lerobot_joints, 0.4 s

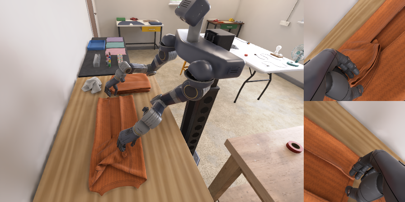R joints 65 45 -82 111 27 -80 33, 485 -223 856, 1 0 -100, 100 -1 1, 22, tips 15 28 124, 21 65 126, 4 65 125, -13 66 122, -28 68 109. L joints -52 43 91 124 -12 -100 -65, 409 246 863, 0 0 -100, -98 21 0, 22, tips 15 -28 124, 21 -65 125, 4 -65 125, -12 -66 122, -27 -68 110. Torso joints 539. Base. Camera 411 699 1507, -20 -76 -62, -97 22 4
{"right_j1.pos": 64.7, "right_j2.pos": 44.8, "right_j3.pos": -81.6, "right_j4.pos": 111.4, "right_j5.pos": 27.0, "right_j6.pos": -79.6, "right_j7.pos": 33.5, "right_grip.pos": 23, "right_thumb_x.pos": 14.8, "right_thumb_y.pos": 28.2, "right_thumb_z.pos": 124.5, "right_index_x.pos": 21.2, "right_index_y.pos": 65.4, "right_index_z.pos": 125.7, "right_middle_x.pos": 4.0, "right_middle_y.pos": 65.1, "right_middle_z.pos": 125.1, "right_ring_x.pos": -12.7, "right_ring_y.pos": 65.6, "right_ring_z.pos": 121.7, "right_little_x.pos": -27.8, "right_little_y.pos": 67.6, "right_little_z.pos": 109.4, "left_j1.pos": -51.9, "left_j2.pos": 43.1, "left_j3.pos": 91.2, "left_j4.pos": 123.6, "left_j5.pos": -11.7, "left_j6.pos": -99.8, "left_j7.pos": -64.7, "left_grip.pos": 23, "left_thumb_x.pos": 15.0, "left_thumb_y.pos": -27.8, "left_thumb_z.pos": 124.2, "left_index_x.pos": 20.6, "left_index_y.pos": -65.2, "left_index_z.pos": 125.4, "left_middle_x.pos": 3.9, "left_middle_y.pos": -65.3, "left_middle_z.pos": 125.3, "left_ring_x.pos": -12.2, "left_ring_y.pos": -65.7, "left_ring_z.pos": 121.9, "left_little_x.pos": -27.4, "left_little_y.pos": -67.5, "left_little_z.pos": 109.6, "t1.pos": 539.0, "forward.pos": 0.0, "left.pos": 0.0, "turn_left.pos": 0.0}

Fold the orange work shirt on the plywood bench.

{"right_j1.pos": 60.1, "right_j2.pos": 51.0, "right_j3.pos": -74.3, "right_j4.pos": 113.6, "right_j5.pos": 33.6, "right_j6.pos": -86.7, "right_j7.pos": 35.4, "right_grip.pos": 23, "right_thumb_x.pos": 14.7, "right_thumb_y.pos": 28.1, "right_thumb_z.pos": 124.5, "right_index_x.pos": 21.5, "right_index_y.pos": 64.8, "right_index_z.pos": 125.5, "right_middle_x.pos": 4.2, "right_middle_y.pos": 65.4, "right_middle_z.pos": 125.0, "right_ring_x.pos": -12.9, "right_ring_y.pos": 65.8, "right_ring_z.pos": 121.7, "right_little_x.pos": -27.9, "right_little_y.pos": 68.0, "right_little_z.pos": 109.5, "left_j1.pos": -45.1, "left_j2.pos": 46.8, "left_j3.pos": 80.8, "left_j4.pos": 125.4, "left_j5.pos": -17.4, "left_j6.pos": -107.2, "left_j7.pos": -63.7, "left_grip.pos": 23, "left_thumb_x.pos": 14.9, "left_thumb_y.pos": -28.0, "left_thumb_z.pos": 124.2, "left_index_x.pos": 20.7, "left_index_y.pos": -65.9, "left_index_z.pos": 124.9, "left_middle_x.pos": 3.9, "left_middle_y.pos": -65.2, "left_middle_z.pos": 125.3, "left_ring_x.pos": -12.8, "left_ring_y.pos": -65.6, "left_ring_z.pos": 122.2, "left_little_x.pos": -28.1, "left_little_y.pos": -66.8, "left_little_z.pos": 109.4, "t1.pos": 538.2, "forward.pos": -0.1, "left.pos": 0.0, "turn_left.pos": 0.0}
